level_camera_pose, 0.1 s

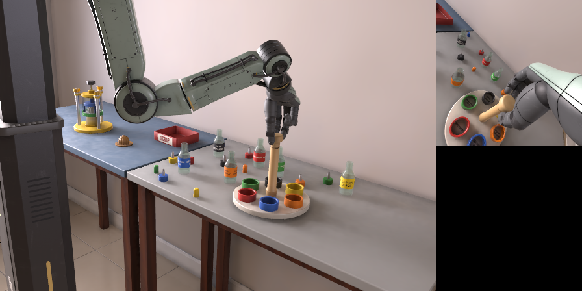R 177 351 1138, 0 100 0, 46 0 89, 47, tips 19 23 149, 31 89 150, 8 89 150, -13 49 80. Base. Camera 561, 1 32 95, 100 -4 0
R544588535500600500546500589047t500500500i500500500m500500500r500500500 B500500500

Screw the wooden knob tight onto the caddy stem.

R544588535500600500514500599038t500505500i500495500m500495500r500499499
